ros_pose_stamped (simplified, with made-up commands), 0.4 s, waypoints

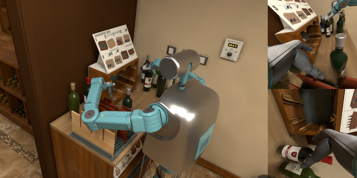R 610 -480 224, 20 -59 -78, 95 31 2, 95, tips 15 -9 124, 21 99 126, 4 102 126. L 528 26 246, -24 -37 -90, -75 66 -7, 95, tips 15 8 124, 21 -102 125, 4 -102 126. Base. Camera -341 880 1053, 53 -67 -52, -74 -67 10
right_pose: {position: {x: 0.6098, y: -0.4801, z: 0.2240}, orientation: {x: 0.558, y: 0.762, z: -0.188, w: 0.270}}
right_gripper: {position: 0.0945}
right_thumb: {thumb_x: 0.0149, thumb_y: -0.0088, thumb_z: 0.1238}
right_index: {index_x: 0.0208, index_y: 0.0991, index_z: 0.1263}
right_middle: {middle_x: 0.0041, middle_y: 0.1024, middle_z: 0.1256}
left_pose: {position: {x: 0.5275, y: 0.0263, z: 0.2464}, orientation: {x: 0.394, y: -0.891, z: 0.124, w: 0.189}}
left_gripper: {position: 0.0954}
left_thumb: {thumb_x: 0.0150, thumb_y: 0.0082, thumb_z: 0.1239}
left_index: {index_x: 0.0213, index_y: -0.1021, index_z: 0.1255}
left_middle: {middle_x: 0.0039, middle_y: -0.1022, middle_z: 0.1255}
base: {forward: 0.0000, left: 0.0000, turn_left: 0.000}

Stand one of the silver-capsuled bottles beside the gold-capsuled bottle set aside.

right_pose: {position: {x: 0.6014, y: -0.4585, z: 0.2174}, orientation: {x: 0.553, y: 0.764, z: -0.184, w: 0.276}}
right_gripper: {position: 0.0949}
right_thumb: {thumb_x: 0.0148, thumb_y: -0.0090, thumb_z: 0.1246}
right_index: {index_x: 0.0209, index_y: 0.1023, index_z: 0.1252}
right_middle: {middle_x: 0.0041, middle_y: 0.1026, middle_z: 0.1255}
left_pose: {position: {x: 0.4942, y: -0.0049, z: 0.2289}, orientation: {x: 0.416, y: -0.835, z: 0.163, w: 0.321}}
left_thumb: {thumb_x: 0.0150, thumb_y: 0.0083, thumb_z: 0.1239}
left_index: {index_x: 0.0213, index_y: -0.1020, index_z: 0.1256}
left_middle: {middle_x: 0.0037, middle_y: -0.1026, middle_z: 0.1247}
